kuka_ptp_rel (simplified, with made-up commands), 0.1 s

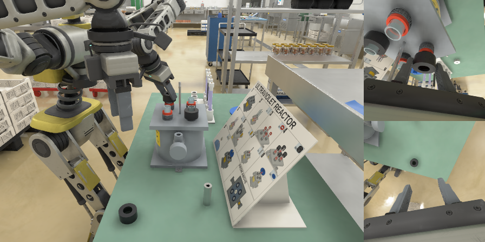R joints 135 65 -121 94 -71 100 -20, 420 -380 331, 0 0 -100, 71 -71 0, 58. L joints 116 0 -109 105 -80 94 157, 365 25 224, 26 43 -87, -85 52 0, 47. Torso joints 377. Base. Camera 641 -725 523, -26 85 -45, 96 29 1

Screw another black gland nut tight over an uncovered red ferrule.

L: PTP_REL {A1 -0.62, A2 -0.26, A3 -0.62, A4 -0.01, A5 -0.62, A6 -0.52, A7 0.38}
L: GRIP(37.2)
